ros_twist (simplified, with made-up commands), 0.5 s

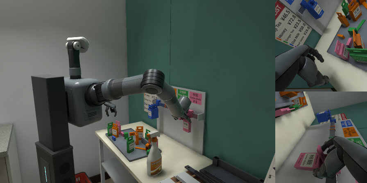R 585 -425 248, 61 -22 -76, 44 89 10, 31, tips 16 13 124, 26 75 125, 6 45 63, -14 42 56. L 542 278 151, 13 12 -98, -70 71 -1, 28, tips 17 -16 124, 26 -76 125, 6 -44 75, -13 -40 66. Base. Camera -526 -975 667, 74 65 -18, 66 -75 -2

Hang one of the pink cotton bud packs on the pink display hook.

right_twist: {linear: {x: -0.001, y: 0.001, z: -0.001}, angular: {x: 0.00, y: 0.01, z: 0.00}}
right_gripper: {position: 0.033}
right_thumb: {thumb_x: -0.002, thumb_y: -0.025, thumb_z: 0.002}
right_index: {index_x: 0.002, index_y: 0.024, index_z: 0.004}
right_middle: {middle_x: 0.000, middle_y: 0.000, middle_z: 0.000}
right_ring: {ring_x: 0.000, ring_y: 0.000, ring_z: 0.000}
left_twist: {linear: {x: 0.000, y: 0.000, z: 0.000}, angular: {x: 0.00, y: 0.00, z: 0.00}}
left_gripper: {position: 0.028}
left_thumb: {thumb_x: 0.000, thumb_y: 0.000, thumb_z: 0.000}
left_index: {index_x: 0.000, index_y: 0.000, index_z: 0.000}
left_middle: {middle_x: 0.000, middle_y: 0.000, middle_z: 0.000}
left_ring: {ring_x: 0.000, ring_y: 0.000, ring_z: 0.000}
cmd_vel: {linear: {x: 0.000, y: 0.000}, angular: {z: 0.000}}
